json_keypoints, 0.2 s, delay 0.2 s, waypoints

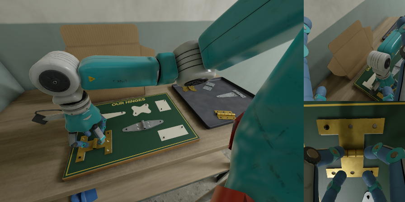R 406 -86 56, 3 2 -100, 23 -97 -1, 38, tips 0 -26 123, 26 0 123, 0 25 123, -25 0 123. L 379 84 459, 30 -94 -17, -86 -35 37, 126, tips 0 73 123, 73 0 123, 0 -73 123, -73 0 123. Base. Head -47 38. Camera 135 -63 360, 54 -57 -62, -73 -68 0
{"right": {"points": [402.5, -87.9, 176.4, 399.0, -57.9, 56.7, 412.6, -114.1, 56.2], "thumb": [0.0, -26.2, 123.3], "index": [25.8, 0.0, 123.0], "middle": [0.0, 25.0, 123.3], "ring": [-25.0, 0.0, 123.2]}, "left": {"points": [342.6, 196.4, 479.7, 316.0, 58.6, 486.2, 442.2, 109.2, 432.7], "thumb": [0.0, 72.7, 123.1], "index": [72.8, 0.0, 123.1], "middle": [0.0, -72.8, 123.1], "ring": [-72.8, 0.0, 123.1]}, "base": [0.0, 0.0, 0.000], "head": [-0.818, 0.666]}

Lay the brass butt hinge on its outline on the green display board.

{"right": {"points": [379.4, -146.9, 191.6, 408.3, -107.8, 78.4, 414.1, -163.5, 74.5], "thumb": [0.0, -25.1, 123.4], "index": [25.5, 0.0, 123.2], "middle": [0.0, 26.0, 123.3], "ring": [-25.9, 0.0, 123.4]}, "left": {"points": [341.5, 195.4, 480.7, 314.9, 57.6, 487.0, 441.2, 108.3, 433.8]}, "base": [-0.4, 0.0, 0.000]}
